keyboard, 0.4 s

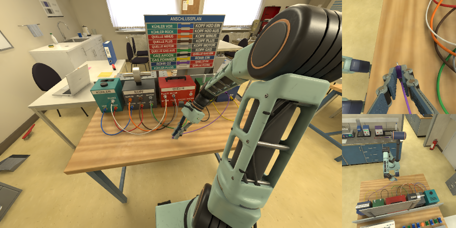R 28 492 393, -51 83 -23, -42 -1 91, 13. Base. Head -9 41. Camera 547, 0 66 75, 100 0 0

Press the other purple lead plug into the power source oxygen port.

> d17 r31 w30 e15 x13
